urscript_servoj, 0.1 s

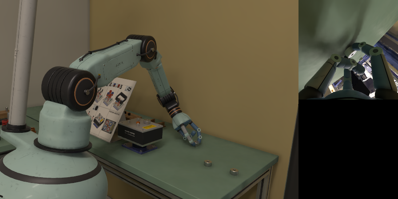R joints -12 59 72 -52 65 136, 574 -50 9, 0 -71 -70, -1 -70 71, 31, tips 0 28 102, 20 8 146, -20 8 146. Torso joints 268. Base. Camera -478 -728 472, 72 66 -22, 68 -73 5
servoj([-0.2065, 1.0286, 1.2586, -0.9135, 1.1303, 2.3746])
rq_move(199)
set_thumb([0.000, 0.028, 0.102])
set_index([0.020, 0.008, 0.146])
set_middle([-0.020, 0.008, 0.146])
set_torso([0.268])
set_base([0.000, 0.000, 0.0000])

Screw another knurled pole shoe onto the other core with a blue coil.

servoj([-0.2067, 1.0129, 1.2657, -0.9092, 1.1357, 2.3668])
rq_move(226)
set_index([0.009, 0.005, 0.142])
set_middle([-0.010, 0.005, 0.143])
set_base([0.000, 0.000, -0.0001])
